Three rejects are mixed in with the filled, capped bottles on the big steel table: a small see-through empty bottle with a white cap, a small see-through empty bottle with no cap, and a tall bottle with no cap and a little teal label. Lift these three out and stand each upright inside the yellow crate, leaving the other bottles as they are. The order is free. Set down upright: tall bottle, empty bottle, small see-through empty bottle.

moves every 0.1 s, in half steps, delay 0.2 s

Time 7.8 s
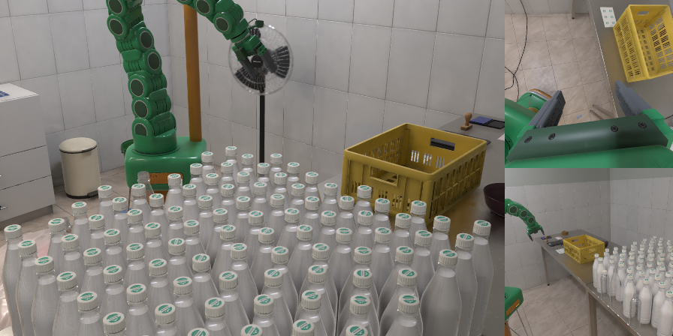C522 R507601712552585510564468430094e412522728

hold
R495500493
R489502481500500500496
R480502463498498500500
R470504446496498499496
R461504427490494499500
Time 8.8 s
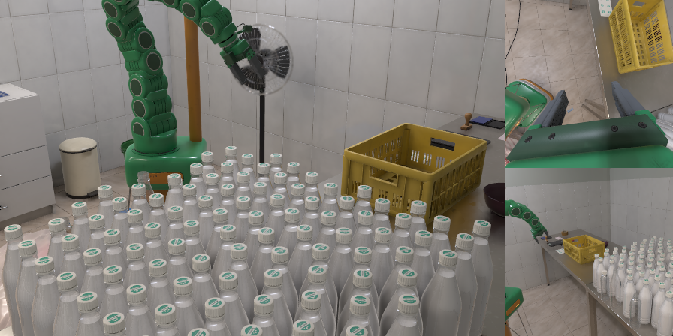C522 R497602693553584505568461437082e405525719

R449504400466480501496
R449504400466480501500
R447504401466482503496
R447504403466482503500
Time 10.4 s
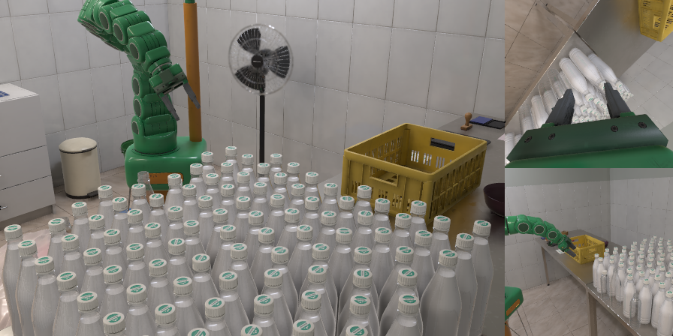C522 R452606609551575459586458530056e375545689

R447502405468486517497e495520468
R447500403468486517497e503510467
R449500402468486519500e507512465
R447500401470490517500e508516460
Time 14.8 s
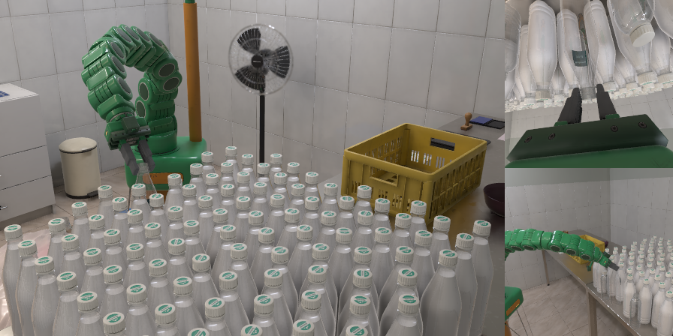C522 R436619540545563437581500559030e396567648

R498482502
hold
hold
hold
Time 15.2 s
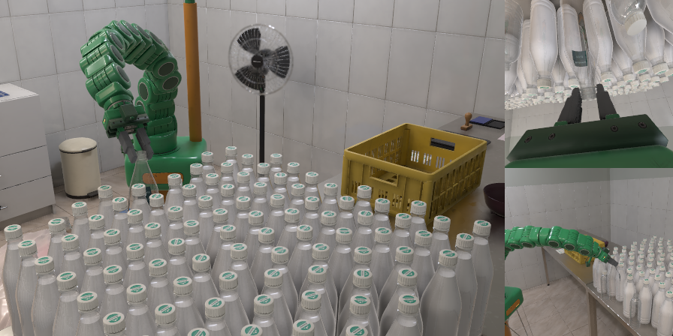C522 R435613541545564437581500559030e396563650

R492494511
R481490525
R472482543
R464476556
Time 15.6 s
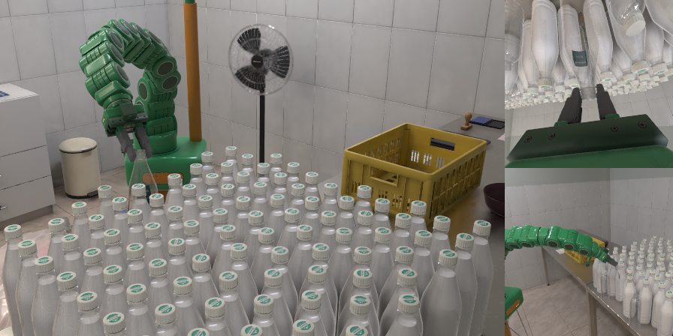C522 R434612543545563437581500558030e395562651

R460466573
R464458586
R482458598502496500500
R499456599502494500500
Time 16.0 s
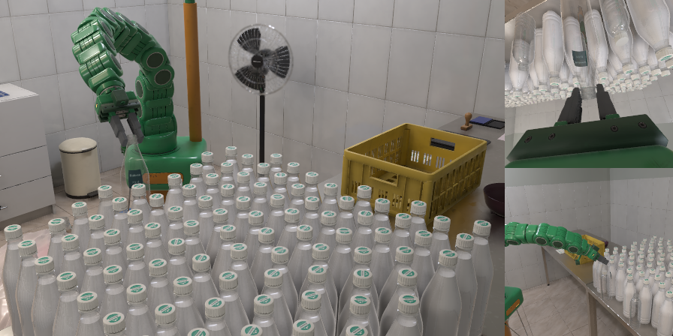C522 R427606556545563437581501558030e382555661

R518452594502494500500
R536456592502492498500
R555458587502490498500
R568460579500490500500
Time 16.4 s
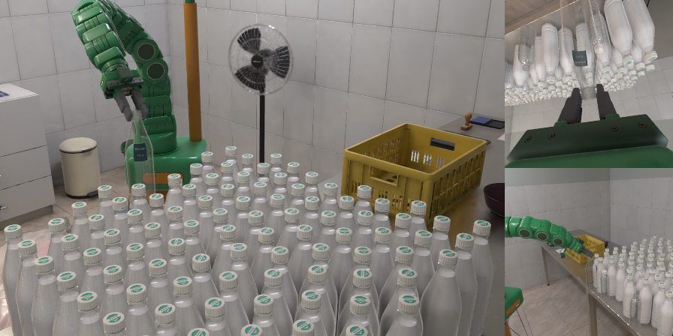C522 R428597577547563438580501561030e374544679

R580466573502490500500
R587466568502488500500
R590468561500488498500
R595472557500490498500
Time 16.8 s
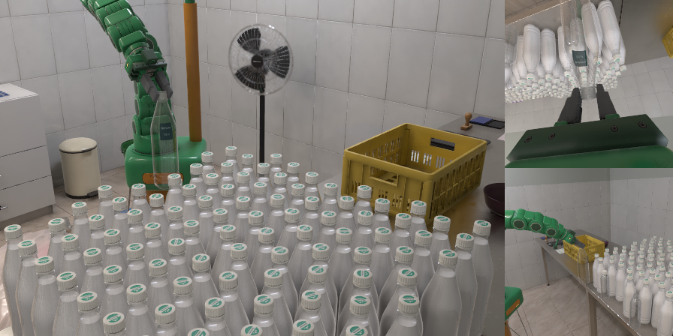C522 R441590592550563441576501565030e378536691

R597474554502490498500
R601474552500488500500
R604476549500488500500
R604478545500490500500
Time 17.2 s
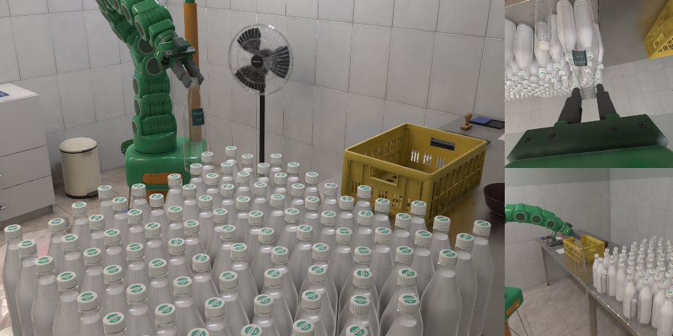C522 R463583606555563445571500571030e388530697

R605478543500490498500
R605480543500488498500
R605482541500488498500
R607480539500490498500
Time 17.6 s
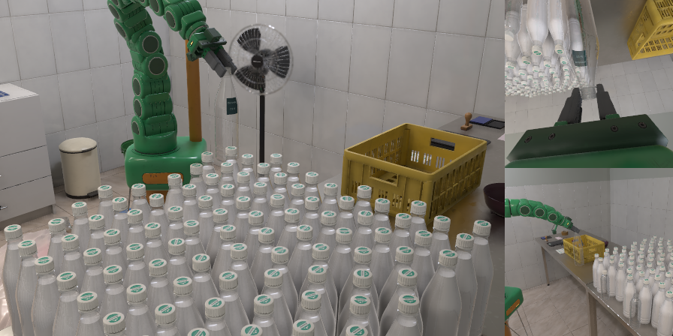C522 R482579614557564449566501575030e402526700

R606480535500490498500
R608482534500490500500
R606486535500490500500
R608484534500490498500
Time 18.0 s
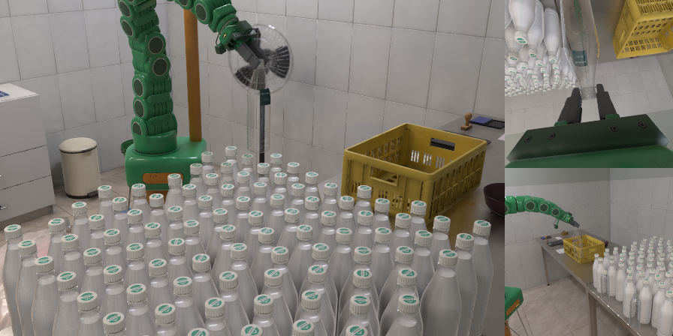C522 R507575623562564454560500580030e417523702

R608482532499490496500
R606486533500490498500
R604490535498490498500
R602486535497490496500
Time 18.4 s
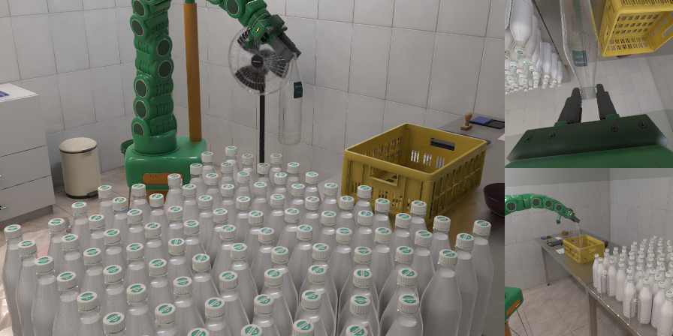C522 R530572630565564458554500584030e433523702

R600492536499490496500
R601496538499490496500
R601492538497490494500
R601496538497490496500
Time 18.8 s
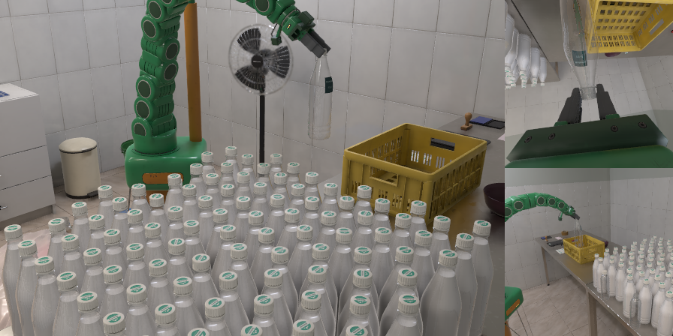C522 R552570638568563463548500588030e450525703

R601502538497490496500
R599500538497490494500
R599506538499490496500
R599510538499490496500
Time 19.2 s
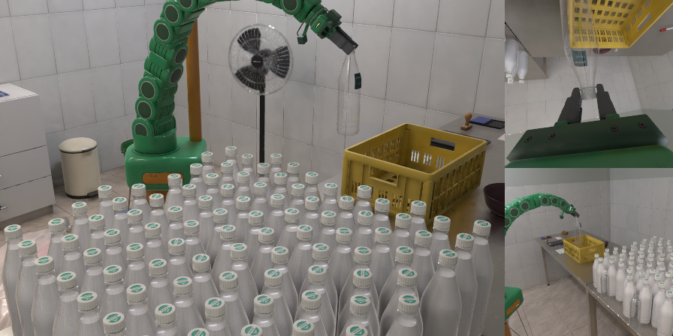C522 R573569646572561467542500591030e466529704

R597510540499490494500
R597520540499490496500
R595522540497492496500
R593534539497494496500
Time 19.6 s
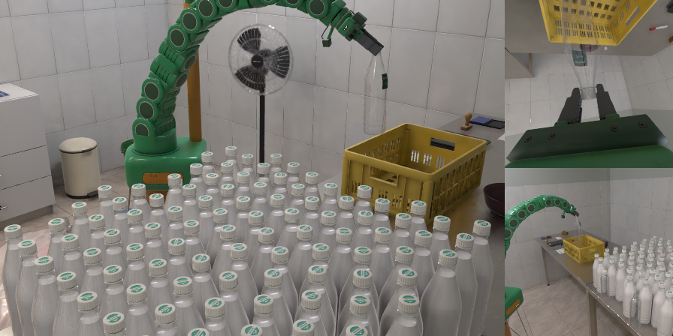C522 R592571653575560471536500593030e482536705

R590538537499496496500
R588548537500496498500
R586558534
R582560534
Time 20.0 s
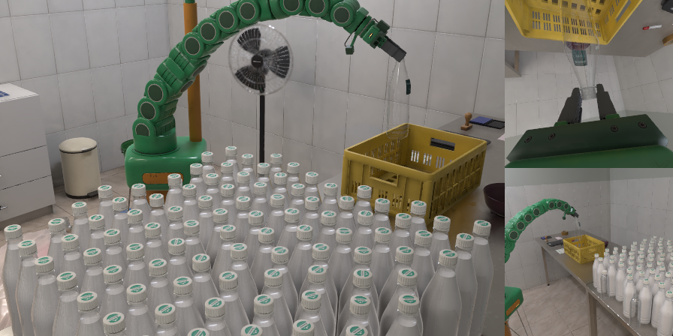C522 R612578661577558474532500595030e499546707

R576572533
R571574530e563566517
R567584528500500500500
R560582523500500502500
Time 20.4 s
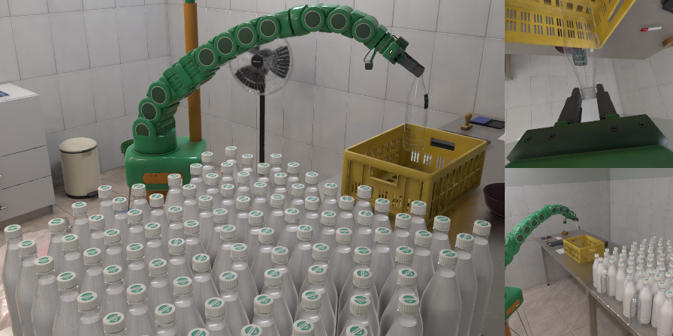C522 R632593669577558475531500595030e515560709

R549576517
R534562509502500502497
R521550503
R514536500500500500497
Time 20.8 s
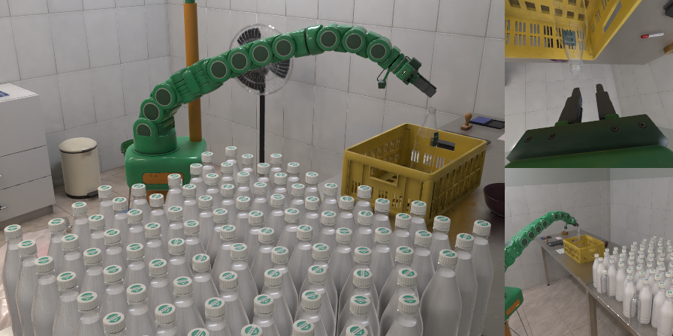C522 R644610674577559475530500595028e527576711

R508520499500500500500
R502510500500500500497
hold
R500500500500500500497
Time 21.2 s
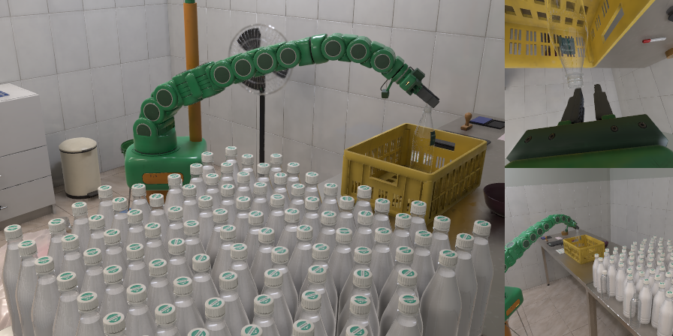C522 R647617674576560476531500595019e531583711

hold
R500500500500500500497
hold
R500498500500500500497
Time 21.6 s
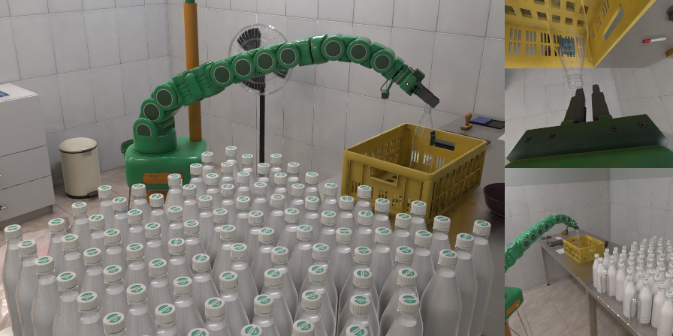C522 R647617674576560475531500595013e531583711

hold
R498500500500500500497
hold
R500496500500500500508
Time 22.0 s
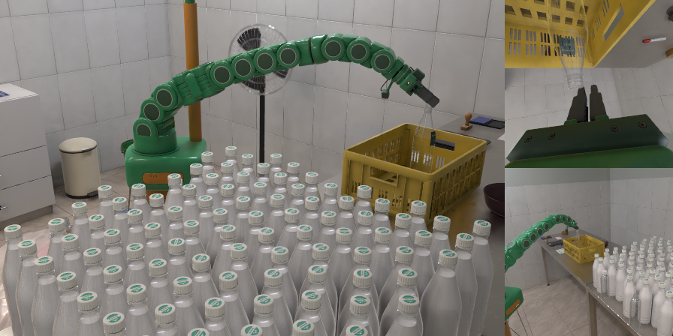C522 R647617674576560475531500595005e531583711

R500488500
R498482498500500498538
R493484495
R489490492500502498500
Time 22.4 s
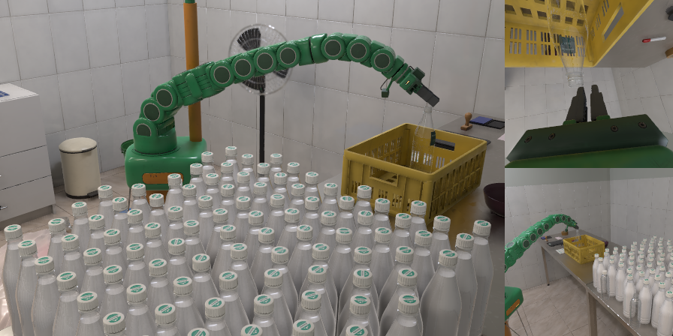C522 R647616674576560475531500595020e531583711

R484494490500502498500
R485500492500502498500
R487508492500502498500
R491510493
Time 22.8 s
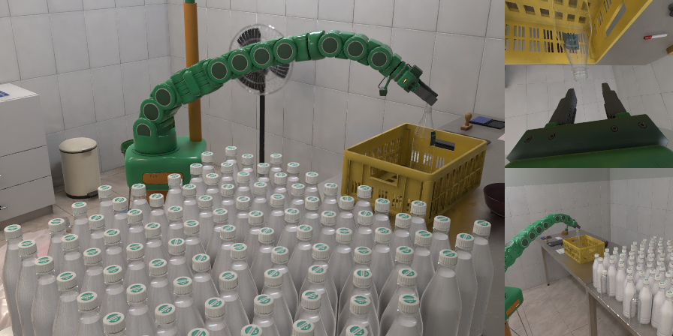C522 R644614672577558474532500595048e528579710

hold
R498502500
hold
hold
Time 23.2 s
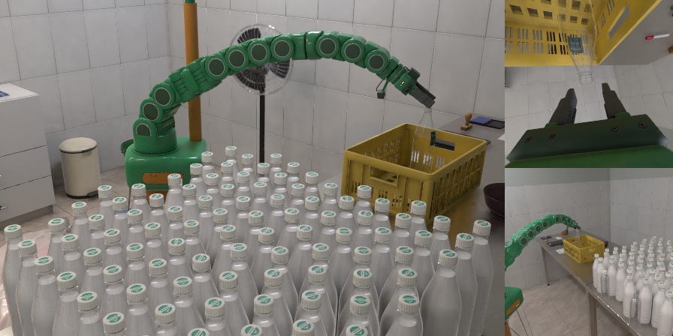C522 R642616671577558474532500595048e526577710

R500508498500500498497
R500518498
R502524498
R502524500498500500497
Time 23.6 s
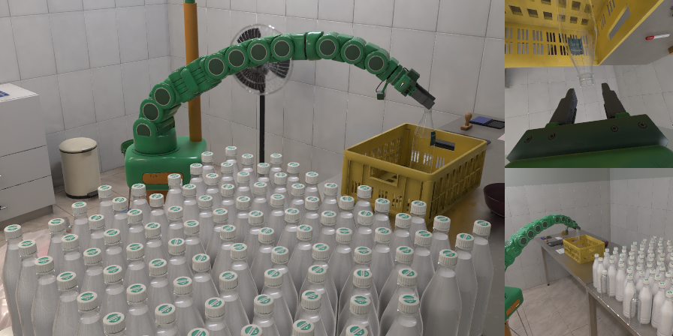C522 R642617671578557474532500595045e526577710

R500524500
R500518500
R500510498
hold
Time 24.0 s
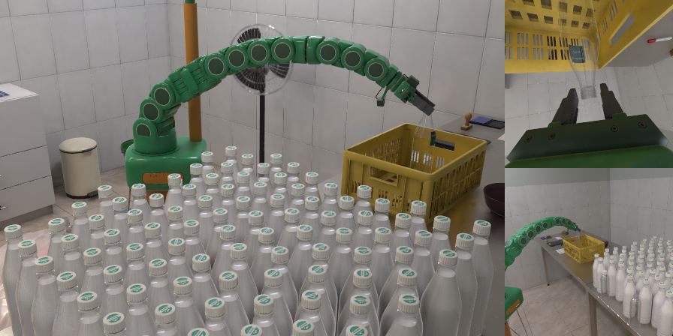C522 R643622671578557473532500595042e526579710

R500500500500500500497
hold
R500500500500500500497
hold
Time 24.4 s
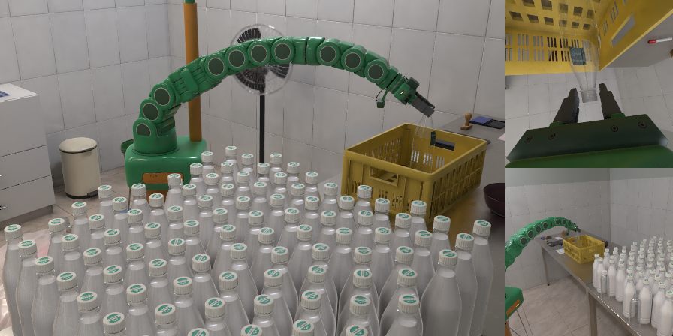C522 R643623671578557473532500595039e527579710

R498500500500500500497
hold
R500498500500500500497
hold
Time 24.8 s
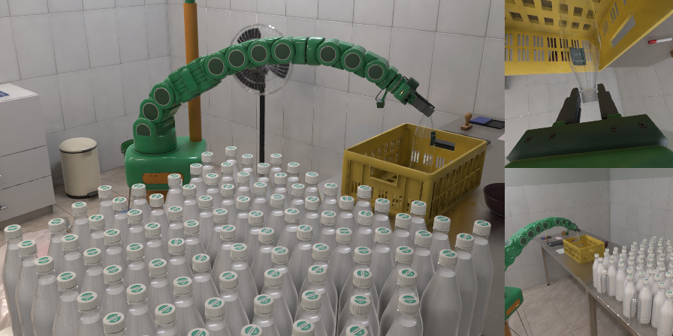C522 R642623671578557473532500595033e527579710

R500500500500500500497
hold
hold
R500500500
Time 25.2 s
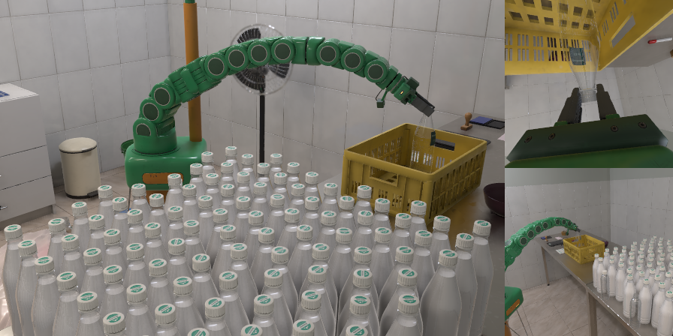C522 R643623671578557473532500595030e527579710

hold
hold
R502488502500500500496
R507478503500500500509
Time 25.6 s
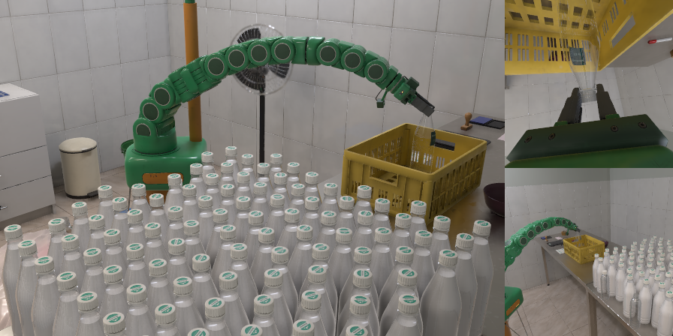C522 R643623671578557473532500595030e527579710

R517478506
R528488510500498500500
R532502511
R528512510500498498500
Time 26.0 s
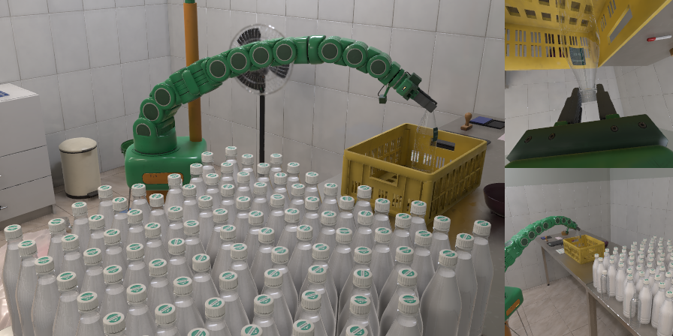C522 R645619672577557473532500595030e528580710

R515518506
R506520501
R502512500
hold
